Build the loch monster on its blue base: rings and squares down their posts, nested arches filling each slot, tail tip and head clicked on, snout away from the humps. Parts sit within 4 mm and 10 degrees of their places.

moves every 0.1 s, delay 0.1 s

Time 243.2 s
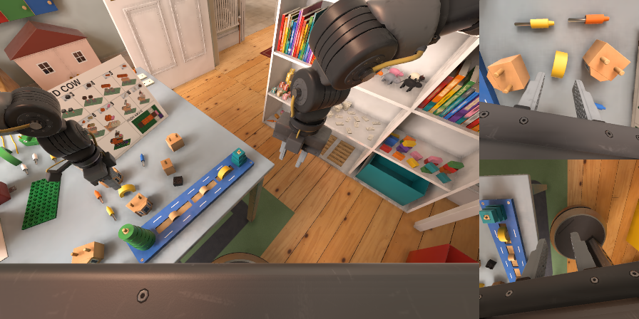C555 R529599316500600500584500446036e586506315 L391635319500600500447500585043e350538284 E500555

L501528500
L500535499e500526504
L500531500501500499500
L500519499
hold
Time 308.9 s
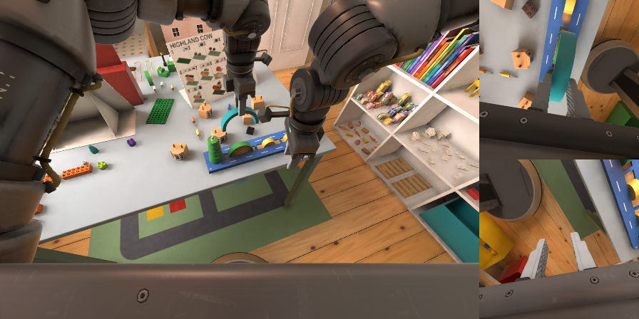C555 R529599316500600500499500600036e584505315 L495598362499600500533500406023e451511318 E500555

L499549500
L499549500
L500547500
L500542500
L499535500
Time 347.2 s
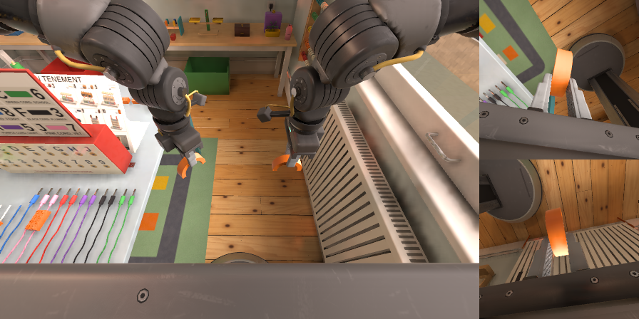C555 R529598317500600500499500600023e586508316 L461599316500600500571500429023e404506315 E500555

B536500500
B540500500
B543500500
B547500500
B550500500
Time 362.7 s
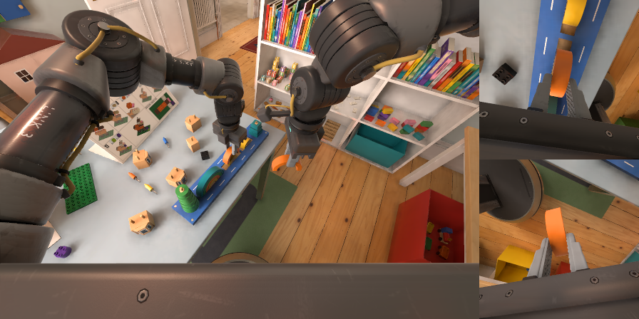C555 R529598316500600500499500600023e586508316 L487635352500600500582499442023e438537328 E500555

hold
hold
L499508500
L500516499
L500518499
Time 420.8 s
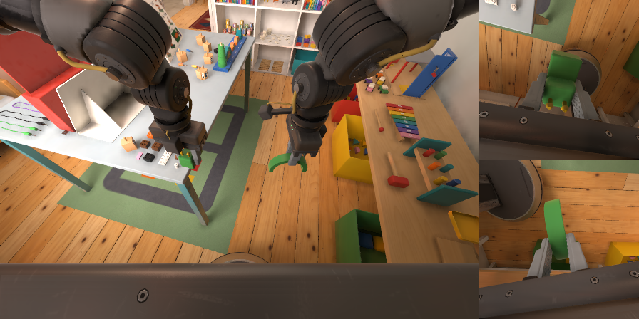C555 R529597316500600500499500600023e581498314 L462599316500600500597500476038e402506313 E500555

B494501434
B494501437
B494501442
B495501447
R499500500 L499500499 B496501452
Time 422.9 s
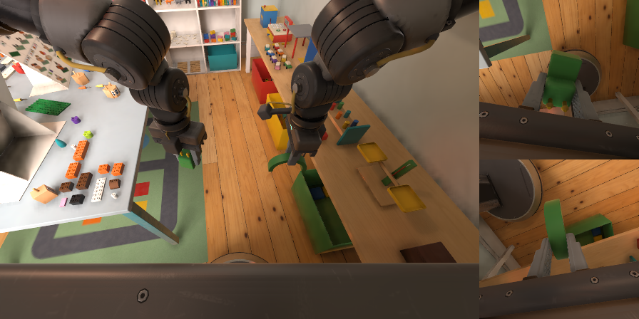C555 R529597317500600500499500600023e583498311 L461599316500600500597500476038e404507315 E500555

B520500500
B527500497
B534500496
B541499496
B546499497
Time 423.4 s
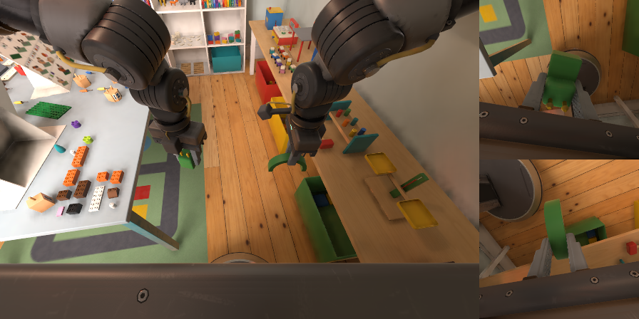C555 R529597317500600500499500600023e583498309 L461599316500600500597500476038e405507313 E500555

B551499499
B556499501
B562499502
B566499504
B569499505
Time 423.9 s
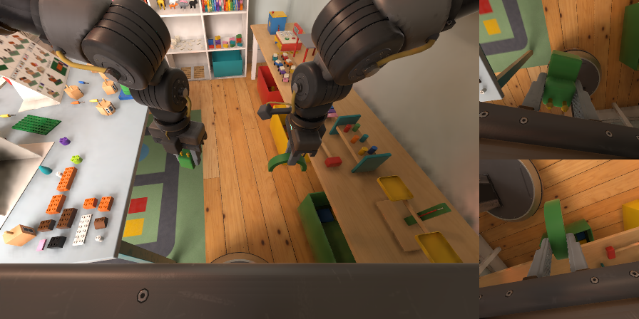C555 R529597317500600500499500600023e583498308 L461599316500600500597500476038e405507312 E500555

B571499506
B573499507
B574499508
B574500509
B574500509
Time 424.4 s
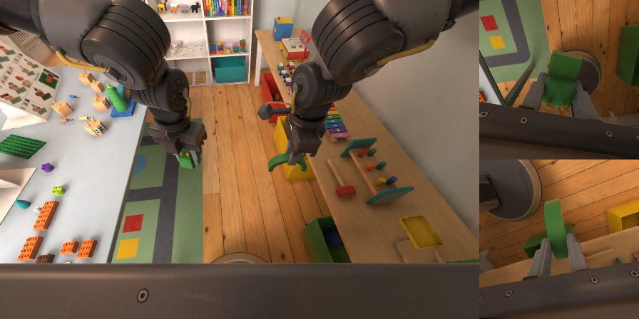C555 R529597317500600500499500600023e583498307 L461599316500600500597500476038e405507311 E500555

B572500508
B569500507
B566500507
B564500506
B559500506
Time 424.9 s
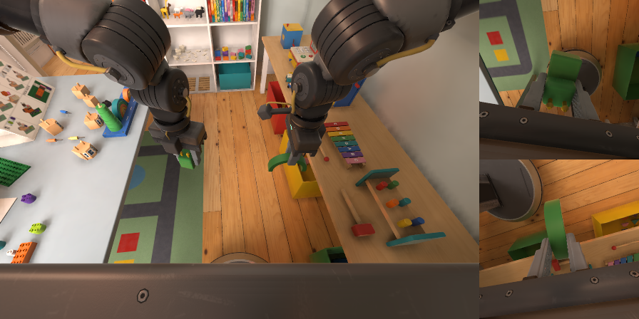C555 R529597316500600500499500600023e583498307 L461599316500600500597500476038e405507312 E500555

B554500506
B549500505
B544500505
B537500504
B530500503
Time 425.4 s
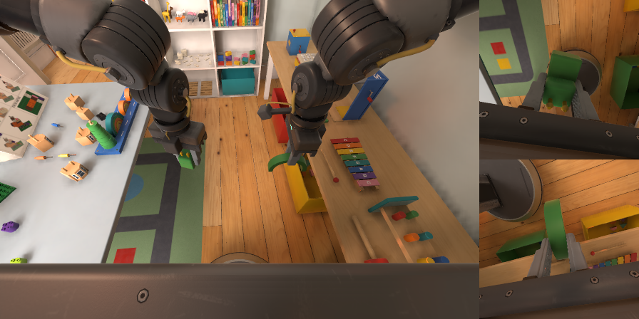C555 R529597316500600500499500600023e583498308 L461599316500600500597500476038e405506313 E500555

B523500502
B516500502
B508500501
B504500502
B506500508
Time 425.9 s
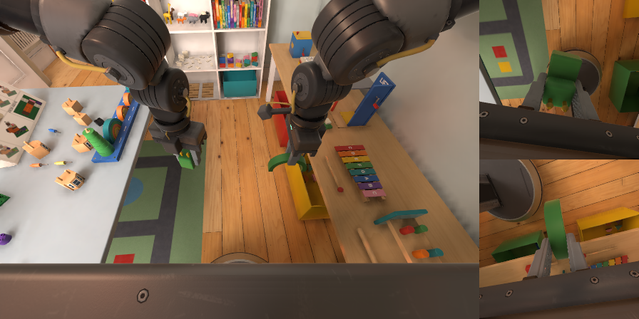C555 R529597316500600500499500600023e583498310 L461599316500600500597500476038e404506314 E500555

B511500518
B518500528
B525500539
R498501502 L498501502 B531501548
B535501557
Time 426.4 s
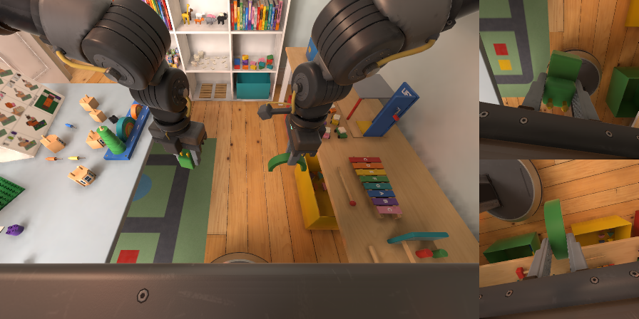C555 R529597317500600500499500600023e585498308 L461599316500600500597500476038e406506315 E500555

B540502563
R499499500 B544503570
B547503574
B550503577
L499500499 B553504581
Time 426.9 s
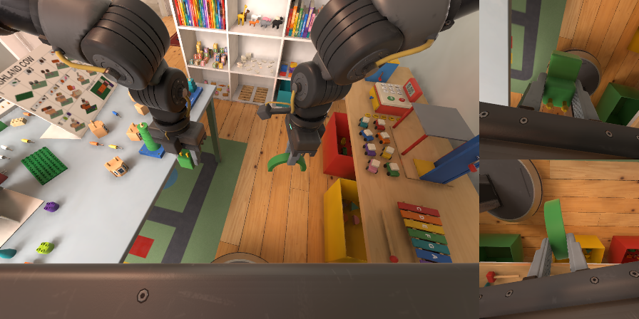C555 R529597317500600500499500600023e585498306 L461599316500600500597500476038e407507315 E500555

B553504583
R498500500 B553504583
B553504582
B551504580
B549504576
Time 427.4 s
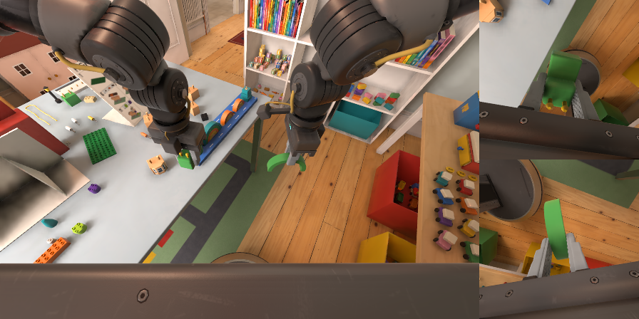C555 R528597317500600500499500600023e583498311 L461599316500600500597500476038e404507315 E500555

B547504571
B543503564
R500499499 B539503558
B533502550
B528502542
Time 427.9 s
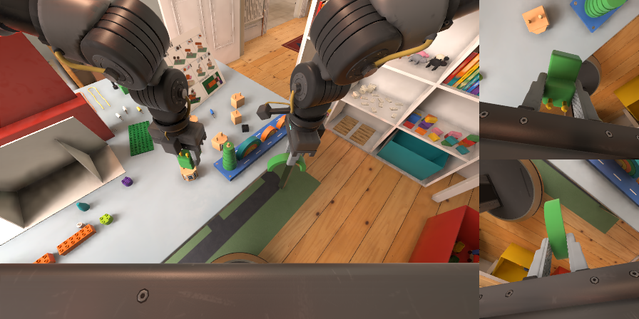C555 R528597316500600500499500600023e585498307 L461599316500600500597500476038e406507314 E500555

R501499498 B522501532
B516501524
L502499499 B509501514
hold
R501499498
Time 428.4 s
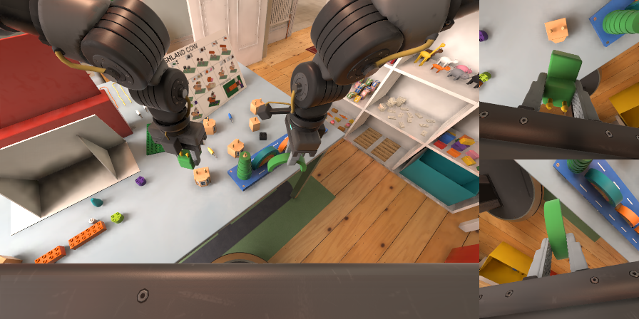C555 R529597316500600500499500600023e583498310 L461599316500600500597500476038e405507314 E500555

hold
hold
hold
R503503510500512500500 B500500500
R506506519500524500500
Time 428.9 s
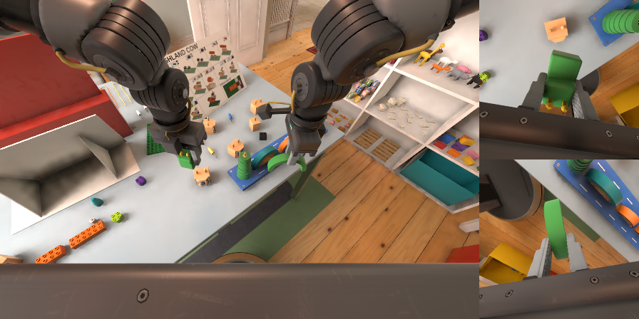C555 R529597317500600500500500600023e583498311 L461599316500600500597500476038e405507315 E500555

R509509527500536500500
R511511532500542500500
R511512536500545500500e506515507
R511513536501546500500e504515507
R512512535501546500500e503515507
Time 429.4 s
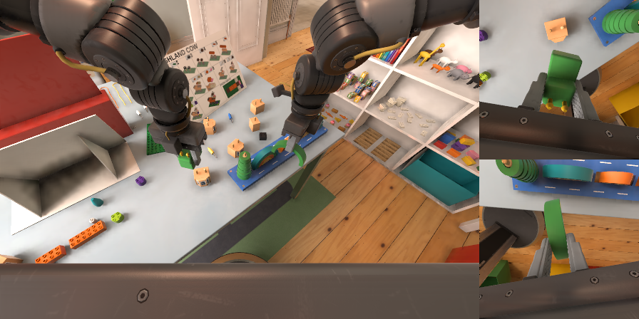C555 R533602332500600499564501577023e586505314 L461599316500600500597500476038e404507315 E500555

R512512535501546500500
R512512535501546500500
R511512536501546500500
R511511536500546500500
R511512535500545500500
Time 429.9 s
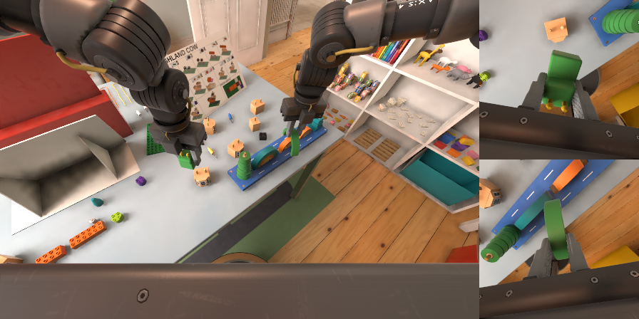C555 R539609350499600500600501506023e587514318 L461599316500600500597500476038e404507315 E500555

R511512534501545499500
R510513533501545499500e491518508
R509515530501545500500e490519508
R507519525501541500500
R506528519501527500500
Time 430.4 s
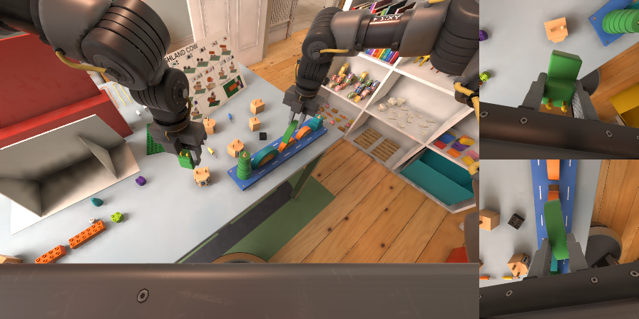C555 R545615367500600500574500432023e584524323 L461599316500600500597500476038e405506315 E500555

R504536514500511500500
R503538508
R501532503501500500500
R500518500501500500500
R500507499
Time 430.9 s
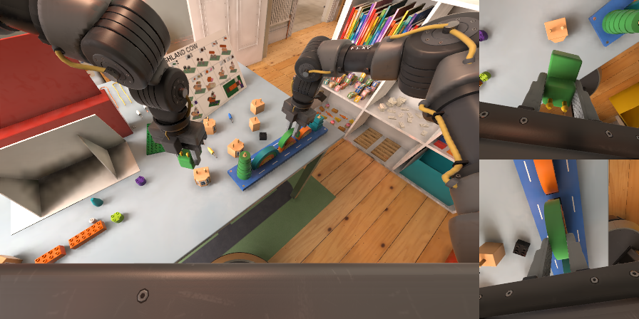C555 R546632372500600500561500421023e580537326 L461599316500600500597500476038e404506315 E500555

hold
hold
hold
R500507500
R500515499
R500517499
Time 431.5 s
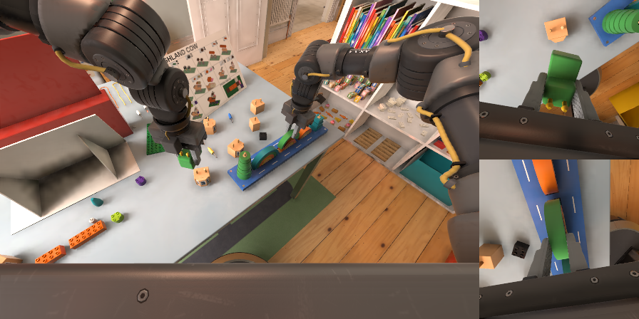C555 R546633372500600500561500421023e580539326 L461599316500600500597500476038e404506315 E500555

R500512500
R500506500
hold
hold
R500500500500500500513
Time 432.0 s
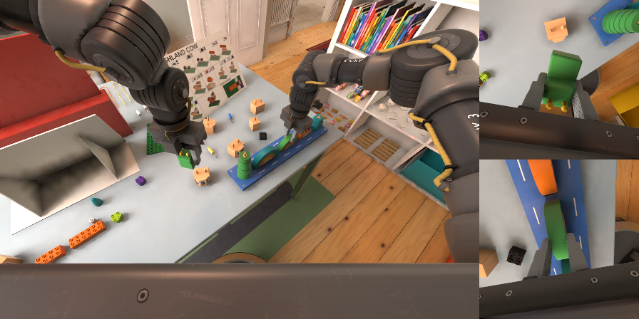C555 R546639372500600500561500421023e580542327 L461599316500600500597500476038e404506315 E500555

hold
hold
hold
R500497499 L501500500500498500500
R500484499 L506501503500489500500
R501468499 L513502506500477500500
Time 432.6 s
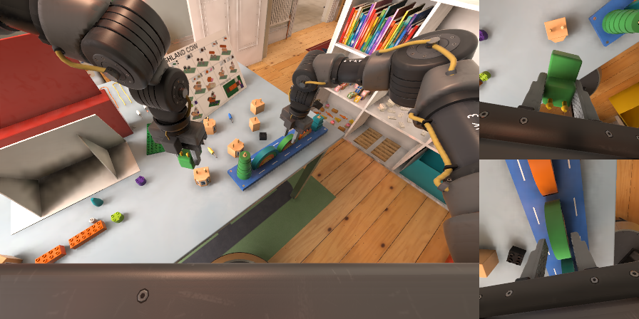C555 R546639372500600500561500421036e580542327 L461599316500600500597500476038e405506315 E500555

R503454492500497500500e512466493 L519503509500466500500
R507450480500493500500e520461489 L523504511500459500500
R512456465500486500500e532462483 L524505512500455500500
R517468454499479500500e539469479 L524505512501455500500
R519475447499475500500 L524505512501455500500
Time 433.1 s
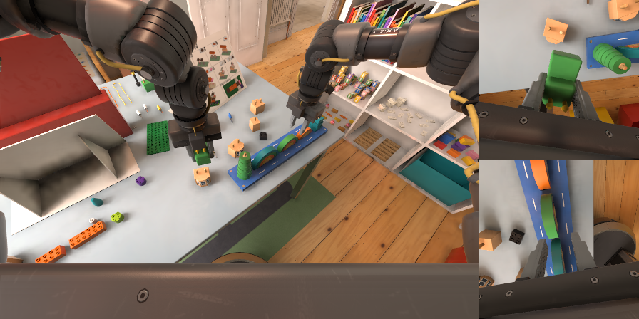C555 R549618364500600501569501427036e589527322 L471601321500600499594500535038e414509319 E500555

R519478445499475500500 L524505512501455500500
R519479444499475500500 L524505513500454499500e523507505
R520479443499475500500 L525505512500455499500e526499501
R520479444499475500500 L524504512501455500500e526499501
R519480445499476500500 L524504512501454500500e524506503
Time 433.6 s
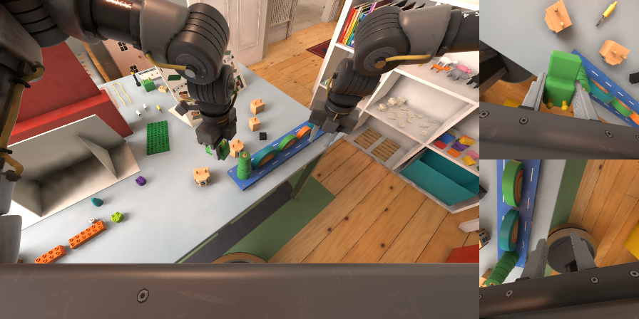C555 R558607337500600501593501463036e609516309 L483604327500600499540500592038e426512321 E500555

R516483455499480500500 L523505512500455500500e522511504
R512488466499485500500 L521506512500455500500e521510503
R506493481498491500500 L518506510501455500500e521504500
L516508508501459500500e518504500
L514512507500472500500e516510502
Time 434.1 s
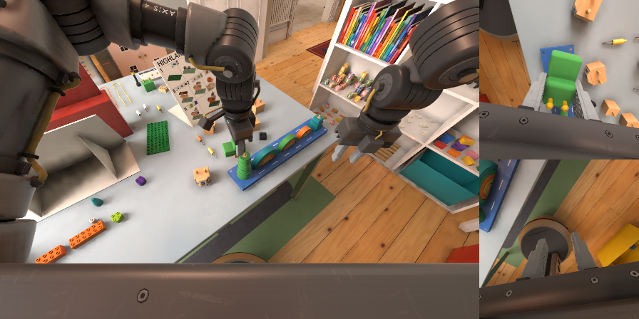C555 R566599317499600501600501493036e621511297 L494607333500600500462500592038e438516323 E500555

L512517507500487500500e513514503
L507513505
L503505502
hold
L500499499500500499500
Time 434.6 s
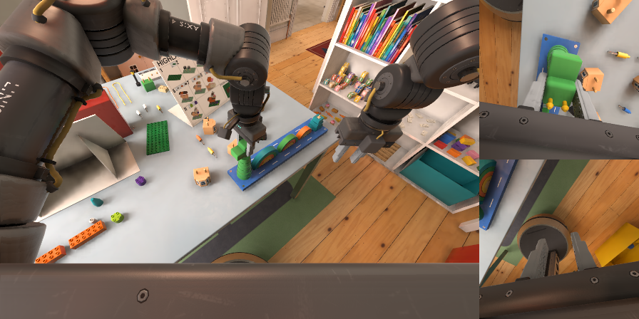C555 R566599317499600500600500493036e620510297 L499612336499600500439499579038e444520323 E500555

hold
hold
L500505499
L500510499
L500513499
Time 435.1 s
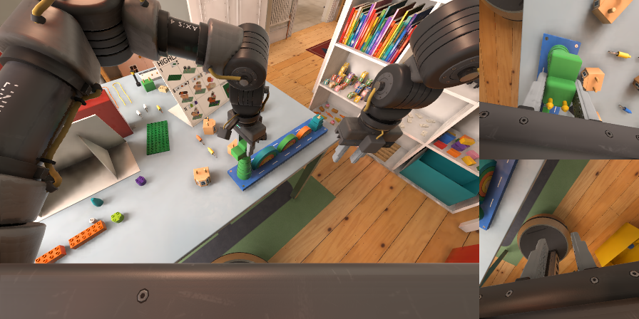C555 R566599317500600500600500493036e620511297 L499612336500600500439500579038e443521324 E500555

L500512499500499500500
L500509499
hold
hold
L500508499
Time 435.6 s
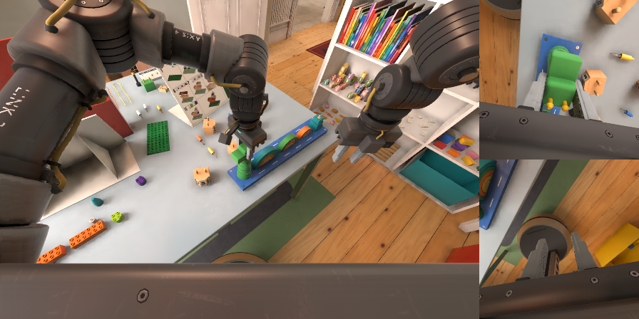C555 R566599317500600500600500493036e620511297 L499616336500600501438499579038e444524325 E500555

L500510499
L500510499
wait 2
L500502499
L500499499
hold
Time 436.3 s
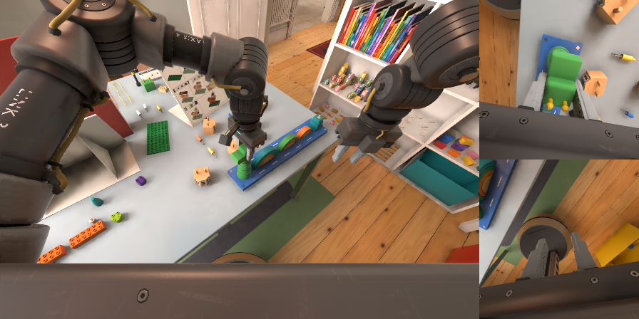C555 R566599317500600500600500493036e620511297 L499617336500600501438499579038e444525325 E500555

hold
hold
L500499499500500500512
hold
hold
hold
